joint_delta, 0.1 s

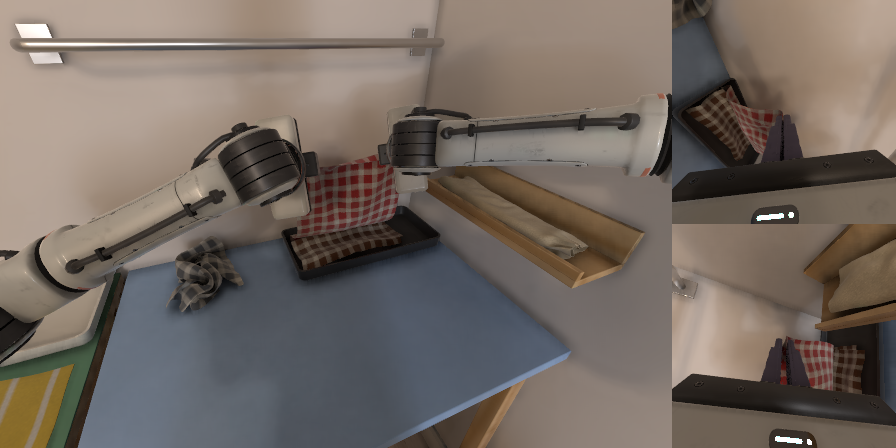R joints 114 19 -116 81 43 -59 -9, 752 -129 224, 92 -12 -36, -38 -15 -91, 9. L joints 79 21 -65 100 20 -83 -18, 672 63 224, 92 -4 -38, 38 16 91, 2. Torso joints 197. Base. Head 0 32. Camera 160 0 427, 85 0 -53, 0 -100 0

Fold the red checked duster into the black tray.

R497493504484488506505497 L505502499493492511494498 B500500500 E500500
